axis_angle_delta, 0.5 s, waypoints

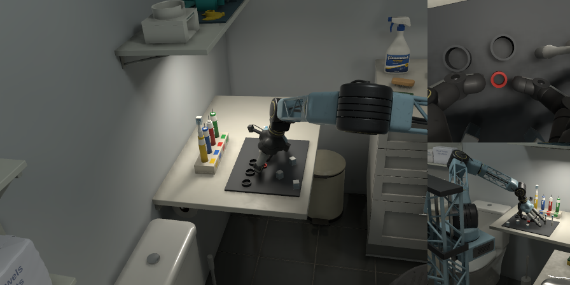R 754 135 851, 36 -3 -93, 6 -100 6, 34, tips 0 -30 158, 30 125 157, 0 28 160, -30 124 157. Base. Camera 35 1268 1800, 55 -65 -52, -81 -58 -12

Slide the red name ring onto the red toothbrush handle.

position: 0.0 0.0 -0.6; rotation: 0.67 -0.74 0.02 0.1; gripper: 2.0; thumb: 0.0 1.0 0.0; index: 0.0 0.0 0.0; middle: 0.0 -0.8 0.0; ring: 0.0 -0.1 0.0
base: 0.0 0.0 0.0
